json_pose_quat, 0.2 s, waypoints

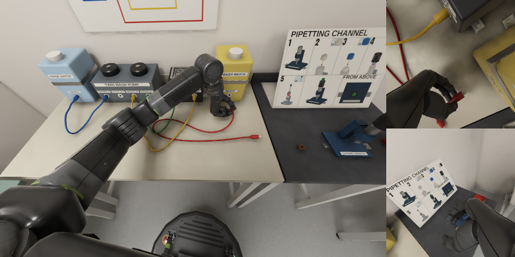R 429 -328 303, 49 42 -76, 52 -84 -13, 29, tips 15 25 125, 24 69 125, 7 69 126, -10 41 66, -22 39 59. L 573 -46 51, 19 -82 -54, 15 -52 84, 7, tips 14 -36 124, 23 -60 126, 6 -55 125, -10 -43 56, -22 -42 51. Base. Head 12 46. Camera 136 14 482, 58 14 -80, 20 -98 -3
{"right": {"position": [0.429, -0.328, 0.303], "rotation": [0.151, -0.909, -0.235, -0.308], "gripper": 0.029, "thumb": [0.015, 0.025, 0.125], "index": [0.024, 0.069, 0.125], "middle": [0.007, 0.069, 0.126], "ring": [-0.010, 0.041, 0.066], "little": [-0.022, 0.039, 0.059]}, "left": {"position": [0.573, -0.046, 0.051], "rotation": [0.476, 0.870, 0.114, 0.048], "gripper": 0.007, "thumb": [0.014, -0.036, 0.124], "index": [0.023, -0.060, 0.126], "middle": [0.006, -0.055, 0.125], "ring": [-0.010, -0.043, 0.056], "little": [-0.022, -0.042, 0.051]}, "base": [0.000, 0.000, 0.000], "head": [0.201, 0.800]}

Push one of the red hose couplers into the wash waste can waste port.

{"right": {"position": [0.429, -0.329, 0.303], "gripper": 0.030, "thumb": [0.015, 0.024, 0.125], "middle": [0.006, 0.069, 0.125], "little": [-0.021, 0.040, 0.059]}, "left": {"position": [0.598, -0.042, 0.046], "rotation": [0.481, 0.867, 0.120, 0.048], "gripper": 0.000, "thumb": [0.017, -0.056, 0.116], "index": [0.021, -0.047, 0.122], "middle": [0.005, -0.047, 0.121]}}
